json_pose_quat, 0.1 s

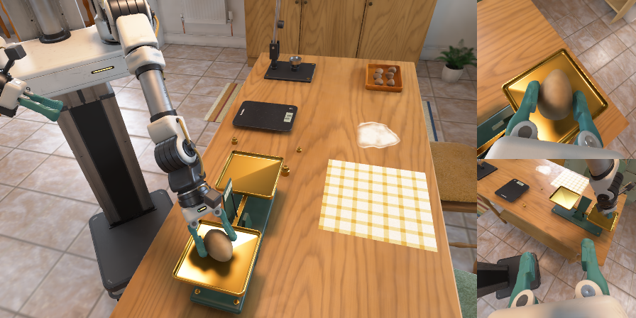R 369 -45 358, 23 73 -64, 96 -6 28, 72. L 710 152 160, 63 7 -77, -4 -99 -12, 50. Camera 1091 38 719, -68 32 -66, 47 88 -6
{"right": {"position": [0.369, -0.045, 0.358], "rotation": [0.185, -0.620, -0.660, -0.382], "gripper": 0.072}, "left": {"position": [0.710, 0.152, 0.160], "rotation": [0.051, -0.940, 0.038, -0.334], "gripper": 0.050}}

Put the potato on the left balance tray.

{"left": {"position": [0.710, 0.153, 0.142], "rotation": [0.050, -0.940, 0.038, -0.335], "gripper": 0.040}}
